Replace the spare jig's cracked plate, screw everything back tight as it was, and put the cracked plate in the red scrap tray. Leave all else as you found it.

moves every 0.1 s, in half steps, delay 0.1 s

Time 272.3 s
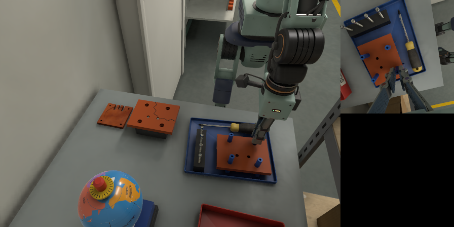C549 R556631343500600500524500597012e563492397

hold
hold
hold
R500498500
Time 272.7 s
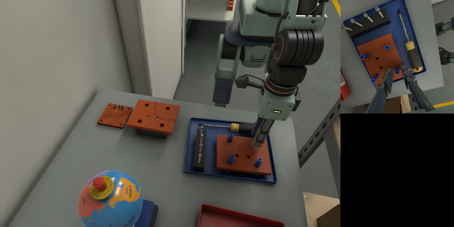C549 R556631343500600500524500597026e563492397

R500482500
R498466501
R482462506
R464468513500500500540
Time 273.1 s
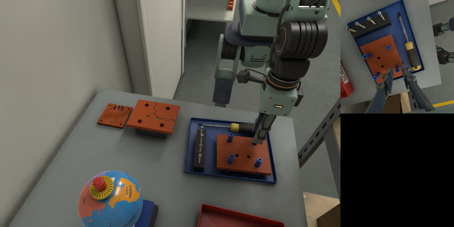C549 R555625344500600500524500597026e564489401

R435476521500500500540e466490532
R411480529500500500540
R399488534500500500540
R399494534500500500540
